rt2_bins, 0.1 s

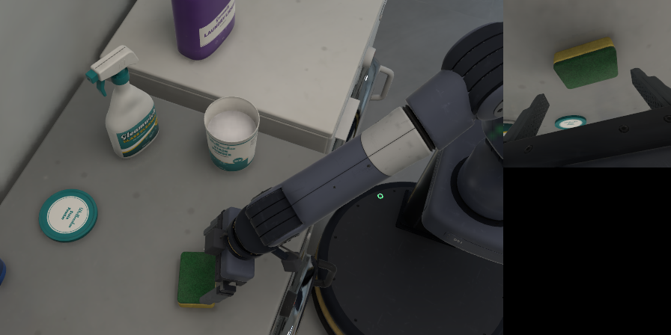R 439 -446 936, 16 -42 -89, 94 35 0, 110. Camera 749 -274 1892, -47 -16 -87, -36 93 2

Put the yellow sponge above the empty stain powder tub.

0 129 126 116 128 128 128 0
